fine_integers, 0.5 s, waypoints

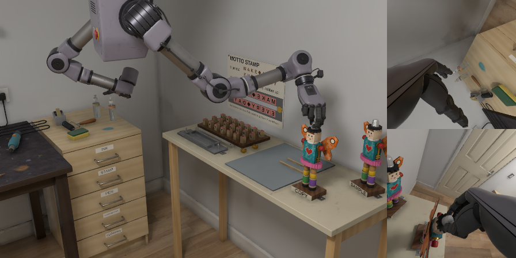R 589 -403 1078, 2 1 -100, -7 -100 -1, 15, tips 15 31 124, 22 63 125, 5 60 125, -12 43 56, -28 40 51. L 23 484 1012, -69 59 -42, -71 -66 24, 96, tips 15 12 123, 26 -105 124, 5 -106 125, -16 -106 122, -40 -102 103. Base. Camera -281 -1641 1643, 30 88 -37, 94 -33 -3
58881,-40280,107761,-31285,1091,-276,1511,1462,3113,12426,2185,6275,12535,500,5973,12503,-1176,4271,5591,-2776,4021,5063,2258,48359,101206,-21780,11610,15341,9600,1504,1198,12309,2592,-10543,12444,500,-10620,12530,-1611,-10632,12169,-3972,-10203,10318,0,0,0

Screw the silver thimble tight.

58801,-40268,107660,-29191,11610,-181,55,1633,4474,12011,2096,5585,12336,500,5273,12223,-1167,4287,5568,-2737,3959,5103,2269,48363,101193,-21790,11614,15344,9600,1501,1195,12309,2592,-10541,12444,500,-10617,12530,-1611,-10632,12169,-3972,-10201,10319,3,4,0
